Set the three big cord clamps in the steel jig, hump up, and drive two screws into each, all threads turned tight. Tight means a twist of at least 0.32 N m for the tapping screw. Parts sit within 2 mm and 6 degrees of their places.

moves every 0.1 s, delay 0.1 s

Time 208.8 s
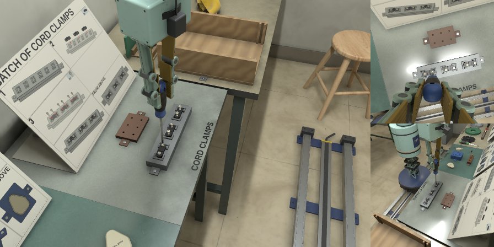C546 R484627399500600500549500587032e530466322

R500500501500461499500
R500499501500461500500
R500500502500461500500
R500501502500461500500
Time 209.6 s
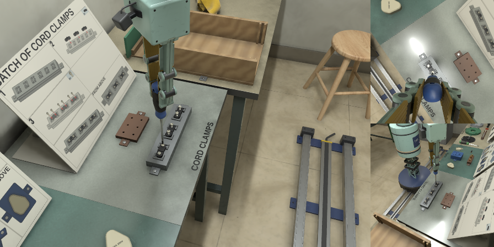C546 R484627401500600500442500581032e530467323

R499503500500470500500
R499506500500489500500
R500507500500509500500
R501504499500526500500
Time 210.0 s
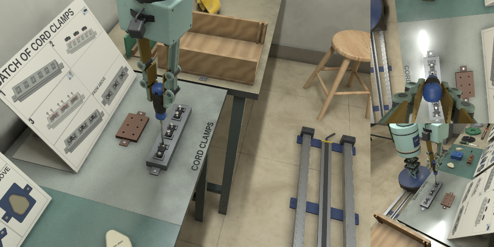C546 R483629401500600500416500554032e529468324

R501504499500537501500
R501504499501540501500
R500504499500541500500
R500504499500542500500
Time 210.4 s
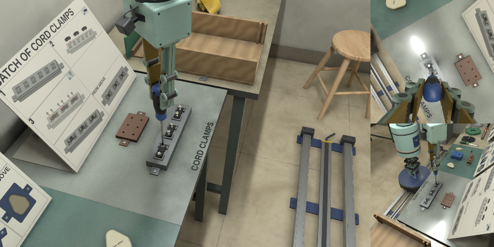C546 R484629400500600500454500589032e530467323

R500504499501541500500
R500505499501541501500
R499505499500542500500
R499505499500542500500
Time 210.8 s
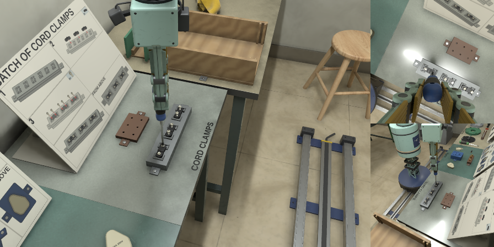C546 R484629400500600500505500600032e530467323

R499505499500541500500
R499505499500541500500
R499505500500541500500
R499505499500542500500
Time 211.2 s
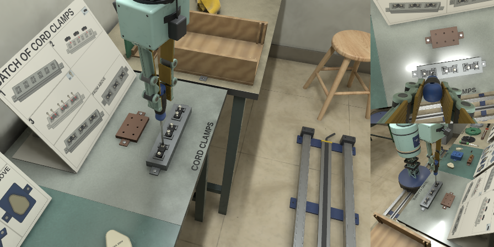C546 R483629399500600500568500574032e529467323

R499505500500542500500
R499504500500541500500
R499504500500541500500
R499505500500541501500
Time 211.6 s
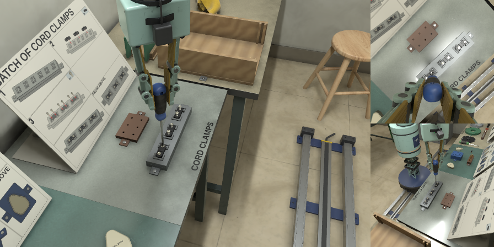C546 R483629399501600500598499522032e529467323

R499504501500542501500
R498504501500542500500
R498504501500541500500
R499504501501541501500
